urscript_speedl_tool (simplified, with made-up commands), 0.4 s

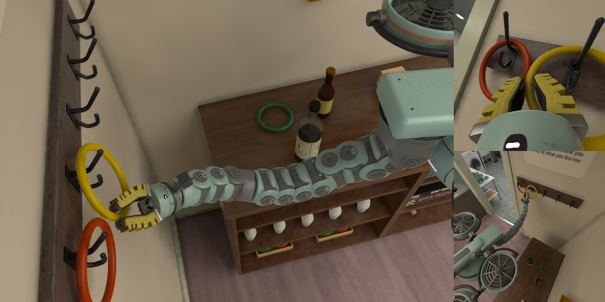R -237 621 305, -64 -51 -57, -37 -45 81, 11. Camera 1262, -5 81 58, 100 7 0

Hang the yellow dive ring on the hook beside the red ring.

speedl(in_tool([-0.020, -0.005, -0.004, -0.01, 0.04, 0.01]), a=5)
rq_move(238)
